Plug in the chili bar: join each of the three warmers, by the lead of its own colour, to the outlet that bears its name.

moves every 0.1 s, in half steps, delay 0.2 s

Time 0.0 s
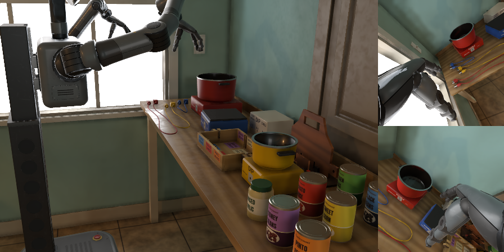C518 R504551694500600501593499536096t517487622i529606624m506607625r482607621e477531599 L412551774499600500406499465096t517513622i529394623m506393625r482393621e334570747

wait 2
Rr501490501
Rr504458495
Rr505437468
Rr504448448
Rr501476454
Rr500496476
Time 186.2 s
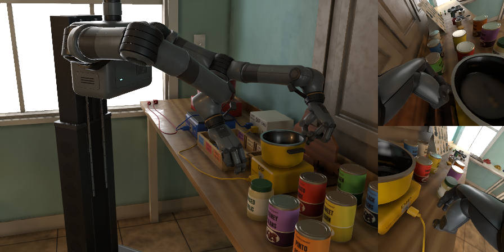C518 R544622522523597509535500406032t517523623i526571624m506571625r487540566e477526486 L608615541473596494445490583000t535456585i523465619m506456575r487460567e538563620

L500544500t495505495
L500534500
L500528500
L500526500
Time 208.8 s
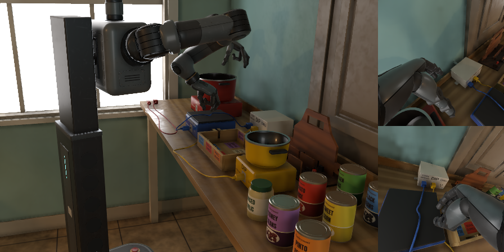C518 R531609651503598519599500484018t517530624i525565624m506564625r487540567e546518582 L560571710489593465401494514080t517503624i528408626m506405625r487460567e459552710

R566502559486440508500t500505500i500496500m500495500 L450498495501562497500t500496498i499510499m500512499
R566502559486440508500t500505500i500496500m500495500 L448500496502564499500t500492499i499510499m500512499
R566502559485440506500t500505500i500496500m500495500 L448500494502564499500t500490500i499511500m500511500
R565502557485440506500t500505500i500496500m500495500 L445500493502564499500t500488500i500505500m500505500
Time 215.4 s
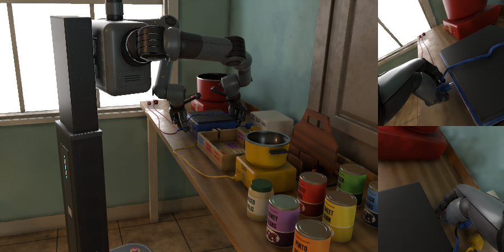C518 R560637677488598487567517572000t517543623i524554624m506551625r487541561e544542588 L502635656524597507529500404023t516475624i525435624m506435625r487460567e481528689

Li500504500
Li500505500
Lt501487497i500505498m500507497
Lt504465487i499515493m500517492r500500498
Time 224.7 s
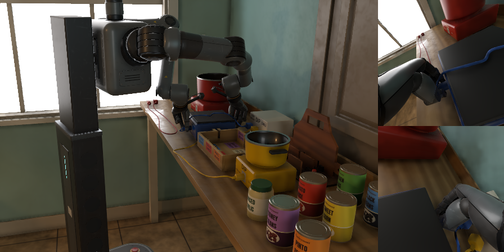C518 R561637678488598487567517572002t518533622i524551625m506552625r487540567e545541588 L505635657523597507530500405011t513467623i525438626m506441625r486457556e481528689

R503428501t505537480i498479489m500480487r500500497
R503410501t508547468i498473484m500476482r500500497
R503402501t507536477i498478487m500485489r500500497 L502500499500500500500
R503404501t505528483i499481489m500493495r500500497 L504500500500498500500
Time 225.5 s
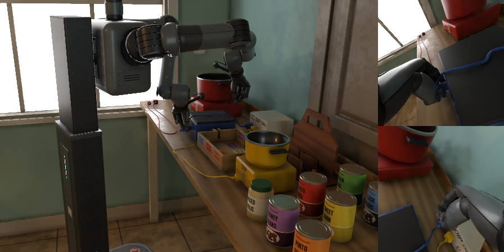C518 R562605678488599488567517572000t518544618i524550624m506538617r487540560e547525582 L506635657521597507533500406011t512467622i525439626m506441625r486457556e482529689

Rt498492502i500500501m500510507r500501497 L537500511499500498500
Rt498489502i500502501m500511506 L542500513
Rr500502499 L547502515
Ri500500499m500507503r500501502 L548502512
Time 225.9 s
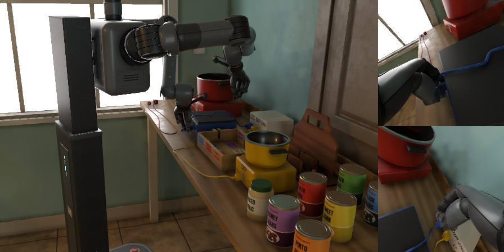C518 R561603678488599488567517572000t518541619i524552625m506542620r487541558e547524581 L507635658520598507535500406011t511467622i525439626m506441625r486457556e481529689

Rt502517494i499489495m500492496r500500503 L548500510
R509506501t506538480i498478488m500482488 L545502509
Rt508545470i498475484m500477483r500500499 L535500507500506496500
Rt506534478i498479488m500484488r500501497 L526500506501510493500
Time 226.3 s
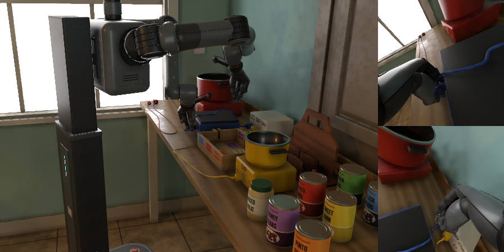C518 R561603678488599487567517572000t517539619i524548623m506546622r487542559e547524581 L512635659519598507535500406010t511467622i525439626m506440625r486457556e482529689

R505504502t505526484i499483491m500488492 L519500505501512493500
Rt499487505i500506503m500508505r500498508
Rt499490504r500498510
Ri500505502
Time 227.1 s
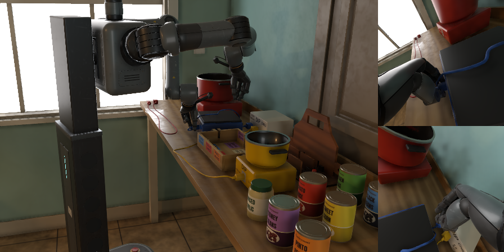C518 R562604678488598487567517572002t516534621i524554626m506553626r487540567e547524581 L514635660523597507530500405011t512467622i525439626m506441625r486457556e482528689

Rt502505498i499494498m500494497
Rt504527488i499483492m500485491r500500497
R501500497t507542474i498474485m500477484
Rt507540473i498477485m500480485r500500497
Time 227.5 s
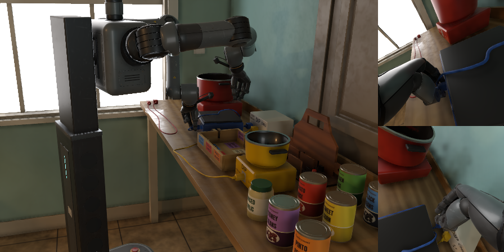C518 R562604678488598487567517572000t517536621i524550625m506549624r487540567e547525582 L515635660522597507530500405011t512467622i525439626m506441625r486457556e482528689

Rt506531480i498481488m500486490r500500497 Lt513449468i497533483m500529482
Rt504524486i499484491m500490493r500500497 Lt511458479i498526488m500521488r500501502
Rt503517490i499488494m500493496r500500497 Lt507485496i499507496m500504496r500501505
Rt502510494i499492496m500497498r500500497 Lt505506501i501494498m500492499r500503508
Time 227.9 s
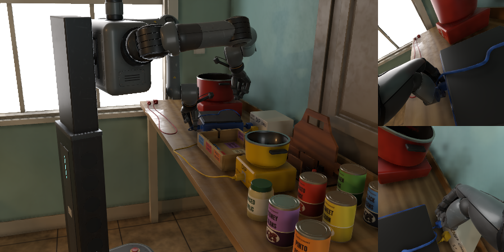C518 R562604678488598487567517572000t516544618i524549623m506544621r487540562e547525581 L515635660522597507530500405011t512467622i525439626m506441625r486457557e482528689

Rt500503498i500496499m500500501 Lt505509501i501492499m500490500r500502508
Rt499496500i500500501m500504502r500501497 Lt505510501i501493499m500490500r500501506
Rt498489503i500504502m500506504 Lr500500503
Rm500506503r500501498 Lt500502500i500499500m500496500
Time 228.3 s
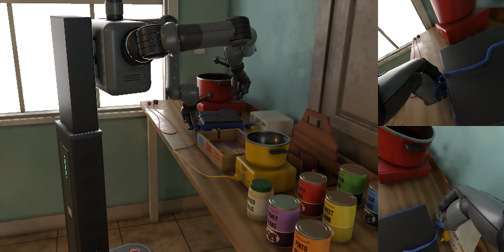C518 R563604678488598487567517572000t517541618i524550624m506546622r487541559e547525581 L515635660523597506529500404027t517474624i526431625m506431624r487460566e482528689

Ri500502501r500501500 Lt499499500i500501500
Rt502517493i499489495m500492495r500500502 L498496501
Rt506538480i498477488m500481487 L494488500i500501500m500500501
Rt509545470i498473483m500476482r500500501 L484476498
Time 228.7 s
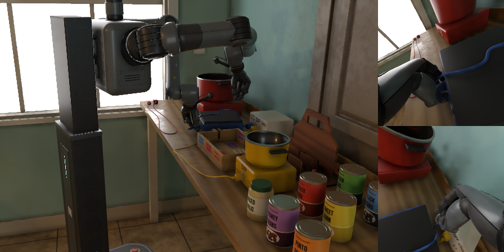C518 R563604678488598487567517572000t515535620i524551625m506550624r487542558e547525581 L515635660523597506529500404030t517476624i526430624m506428624r487460567e482528689

Rt508536476i498479486m500482486r500501498 L474464496m500502500
Rt506529481i499484490m500485489 L465458495m500502500
Rt505522486i499488493m500488492r500501498 L461458495m500502500
Rt503515491i499491496m500492495r500501498 L465466495
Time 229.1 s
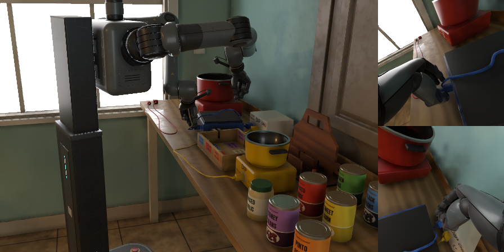C518 R563604678488598487567517572000t515544617i523547622m506547622r487542558e547525581 L511629659523597506529499404029t517476624i526431624m506429625r487460567e480523692

Rt502508495i500495498m500495498r500501498 L474478496
Rt501501498i500498500m500499500r500501498 L486490497
Rt500494501i500502502m500502502r500501498
Rt499488503i500506502m500506503
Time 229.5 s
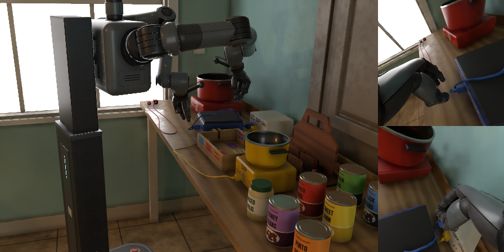C518 R562604678488598487567517572000t515542617i524549624m506548622r486543555e547525581 L504622659523597506529499404028t517476624i526431624m506431625r487460567e478519693

Rm500505503r500500501
Rt500504500i500497499m500498499r500499504 L500500500
Rt504529487i499483492m500485490r500498505 Lt500504501i501495502m500504497
Rt509545472i498473484m500476482r500499503 Lt500515502i502483503m500517486
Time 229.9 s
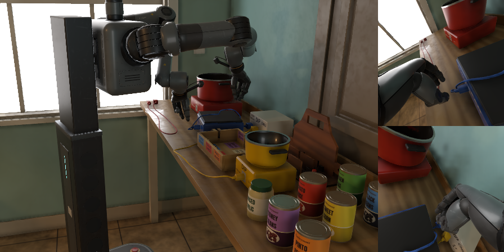C518 R563604678488598487567517572004t515532619i524554625m506552625r486543555e547525581 L504622659523597506529500404028t517476624i526431624m506431625r487460567e478519693

Ri498477485r500501500 Lt500528501i503472501m500524470
Rt508535475i498480487m500481486r500501498 Lt500532497i503471497m500519460
Rt508534474 Lt500523496i502481496m500508469
Rt507533474i499482488m500482487 Lm500502480
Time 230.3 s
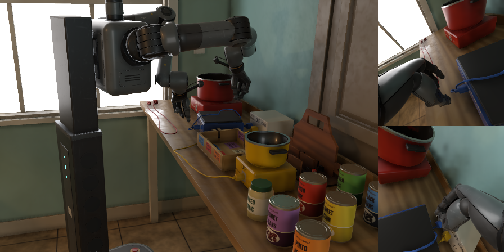C518 R563604678488598487567517572000t515544617i523546622m506547622r486543558e547525581 L504622659523597506529500404056t517501625i528403626m506454595r487460567e478519693

Rt507532474
Ri499483489m500482487
R500498500t506529476i499484491m500484489r500501499 Lt500497501i500501500
R500488500t504524482i499488494m500487492r500501498 L499500503500492500500t500491502i499507500
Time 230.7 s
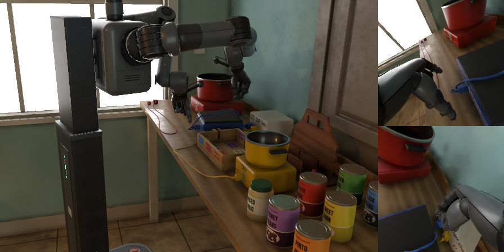C518 R562604678488598487567517572000t515544616i523546622m506548621r486543557e547525581 L504622659523597506529500404069t517512622i529398625m506456575r487460567e478519693

R500476500t503519487i499492496m500490495r500501498 L497500508500482500500t500489502i499510500
R500456500t502513492i500495498m500494498r500501498 L494500516500470500500t500489501i499508499
R500442500t501507495i500498500m500497500r500501498 L493500520500456500500t500489500i499508499
R500434500t500500499i500501502m500501502r500501498 L491500525500446500500t500491500i499510500
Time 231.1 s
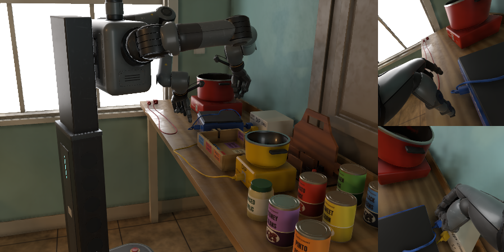C518 R563600678488598487567517572000t515544615i523547622m506548622r486544555e547522580 L504622660522597508538499407054t517503624i528408626m506456575r487460567e477520694

R500434500t499493502i500504502m500504503 L491500530500440500500t500491499i499512500
R500450500t499488504i501508503m500507505 L490500532500438500500t500491500i499512500e486510519
R500468500i501506502r500500502 L490500532499436503500t500491500i499510500e484506520
R498486501t502512496i499492497m500493496r500499504e496486502 L491498534498436501500t500490500i500505500
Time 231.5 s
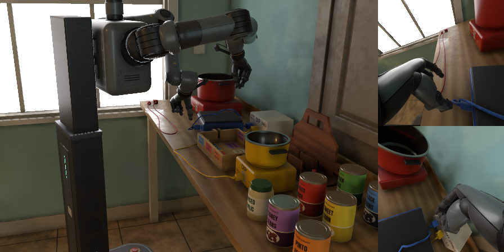C518 R563586678488599488567517572000t514537617i524551625m506552625r486543554e547517578 L502623667516597517575499434034t517490624i526422625m506456575r487460567e475523698

Rt506536482i498478488m500480485r500499505 L491498534500438500500t500503500
R500500500t509545472i498472483m500475480r500499502 L491500534500438500500t501489498i499515496m500500498r500500499
Rt507533478i499481487m500481486r500500499 L491500534498438501500t500500499i500501500m500499500r500501500
Rt506526484i499487492m500484490 L491500534498438501500t500495500r500501500
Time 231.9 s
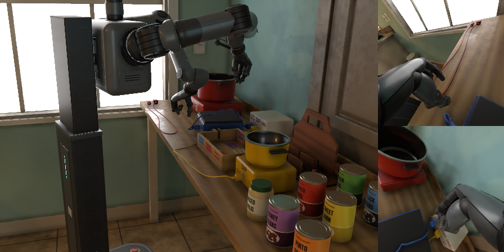C518 R562584678488599487567517572000t514543616i523546622m506549623r487542558e546515579 L499622674508597522596499470027t517485624i526427625m506456575r487460567e470524704

Rt505520488i499491496m500487493r500501498 L491500534500438500500m500500501r500500501e470500526
Rt503513492i500494498m500490495r500501498 L491500534500436500500
Rt502507496i500497500m500493497r500501498 L491498534500436500500r500499500
Rt501500499i500500501m500497499r500501498 L490500532500438500500
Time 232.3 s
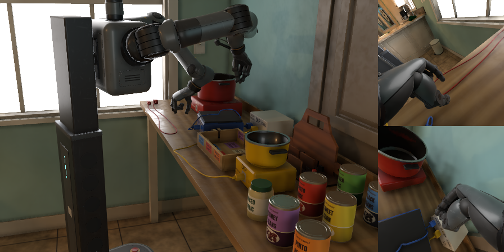C518 R563584678488598487567517572000t514545616i523547623m506550623r486543556e546515579 L497622682497597522597498523021t517480624i526428625m506456575r487460567e463525710

Rt500493501i500504501m500501501r500501498 L490500532500438500500e459500526
Rt499487503i501507502m500505503 L491500534500438500500e458498524
Rr500500502 L491500534500438500500e455496523
Rt501502501i500499500m500498499r500499504 L490500532500438500500e451496523
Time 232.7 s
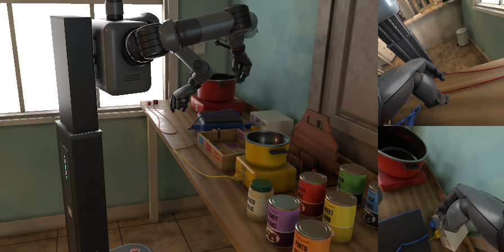C518 R563584678488598487567517572000t514538617i524551625m506551625r486543554e546515579 L494622689487598518576498565021t517480624i526428625m506456575r487459567e454526716

Rt505527489i499484492m500485490r500498505 L491498534499438498500e447494522
Rt509544474i498473484m500476482r500499503 L488500538499438498500e446494521
Rt508538474i498477485m500479484r500500501 L487500540500436500500
Rt506531480i499483490m500483488r500501498 L487500540500436500500
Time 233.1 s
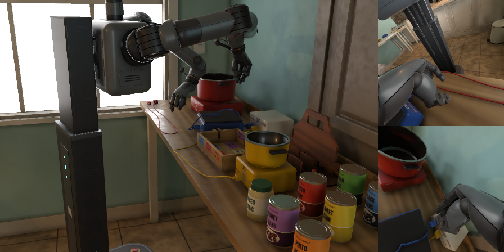C518 R563584678488598487567517572000t515542617i523547623m506548623r487542558e546515578 L492622695482598511544497590021t517480624i526428625m506456575r487459567e443525721

Rt505524485i499488494m500486492 L488498540499438498500
Rt504518489i499492496m500490494r500501498 L488500540500438500500e446490510
Rt502511493i500495498m500493496r500501498 L488500538500438500500e444486506
R500500500t501504497i500498500m500496499r500501498 L488500538500438500500e443488504
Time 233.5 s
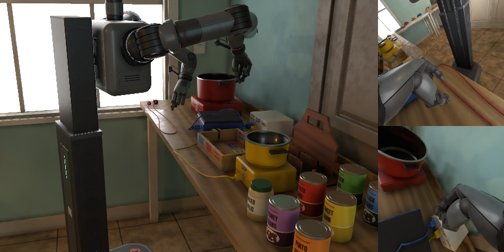C518 R563584678488598487567517572000t514544616i523547623m506548623r486543557e546515578 L489622705479598501492498600021t517480624i526428625m506456575r487459567e431524724

Rt500497500i500502502m500500501r500501498 L487500536500438500500e442490502
Rt499491502i500506502m500504503r500501498 L485498537502438499500e439488500
Rt499488503i501507502m500505503r500500499 L485498537502438499500e440488497
Rt499490503r500499502 L486498538502438499500e443486493
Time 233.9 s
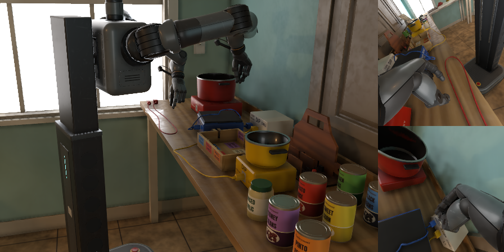C518 R563584678488598487567517572000t514541616i524549624m506549624r486544555e546515579 L487622712480598492452497588021t517480624i526428625m506456575r487459567e418521725

Rt502514495i499491497m500492495r500498505 L485500537500436500500e447486492
Rt506537482i498478489m500480487 L487500536500438500500e448486489
Rt509545471i498472483m500476481r500500502 L487500536502438499500e452486488
Rt508534478i499480487m500481486r500501498 L487500536502438499500e455484486
